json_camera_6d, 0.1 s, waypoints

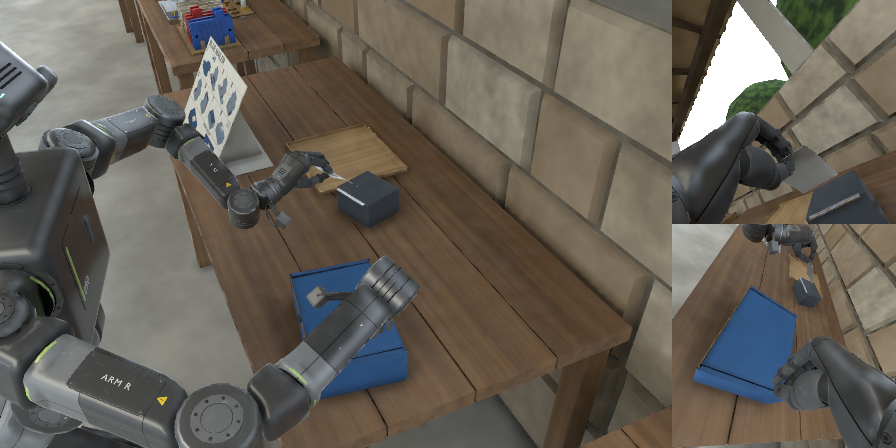R 65 182 1080, 6 79 61, -4 -61 79, 0, tips 15 42 124, 22 51 126, 4 50 125, -12 51 122, -28 87 109. L -24 -122 1459, 70 -1 72, -31 90 31, 0, tips 15 -40 123, 23 -52 125, 7 -51 125, -10 -43 56, -22 -42 51. Base. Camera 973, -6 -79 -61
{"right": {"position": [0.065, 0.182, 1.080], "rotation": [-0.998, 0.070, 0.001, -0.043, -0.608, 0.792], "gripper": 0.000, "thumb": [0.015, 0.042, 0.124], "index": [0.022, 0.051, 0.126], "middle": [0.004, 0.050, 0.125], "ring": [-0.012, 0.051, 0.122], "little": [-0.028, 0.087, 0.109]}, "left": {"position": [-0.024, -0.122, 1.459], "rotation": [0.649, 0.433, -0.626, -0.306, 0.901, 0.307], "gripper": 0.000, "thumb": [0.015, -0.040, 0.123], "index": [0.023, -0.052, 0.125], "middle": [0.007, -0.051, 0.125], "ring": [-0.010, -0.043, 0.056], "little": [-0.022, -0.042, 0.051]}, "base": [0.000, 0.000, 0.000]}

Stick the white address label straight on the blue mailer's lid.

{"right": {"position": [0.104, 0.148, 1.127], "rotation": [-0.998, 0.063, 0.009, -0.031, -0.611, 0.791], "gripper": 0.000, "thumb": [0.015, 0.044, 0.123], "index": [0.021, 0.049, 0.125], "middle": [0.004, 0.049, 0.125], "ring": [-0.012, 0.051, 0.122], "little": [-0.028, 0.086, 0.109]}, "left": {"position": [-0.019, -0.070, 1.386], "rotation": [0.560, 0.476, -0.679, -0.333, 0.879, 0.342], "gripper": 0.000, "thumb": [0.016, -0.047, 0.121], "index": [0.022, -0.047, 0.123], "middle": [0.006, -0.047, 0.122], "ring": [-0.010, -0.043, 0.056], "little": [-0.021, -0.041, 0.051]}, "base": [0.000, 0.000, 0.000]}
